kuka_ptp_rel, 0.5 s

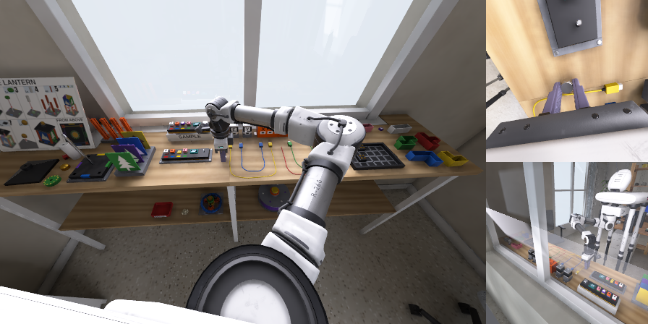R joints 31 102 -95 102 -79 82 -33, 717 171 22, -1 1 -100, 98 21 -1, 22. Torso joints 585. Base. Camera 248 12 525, 66 10 -74, 16 -99 0

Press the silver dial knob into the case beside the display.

PTP_REL {A1 -8.68, A2 2.87, A3 2.75, A4 -8.82, A5 3.90, A6 4.36, A7 0.48}
GRIP(0.0)
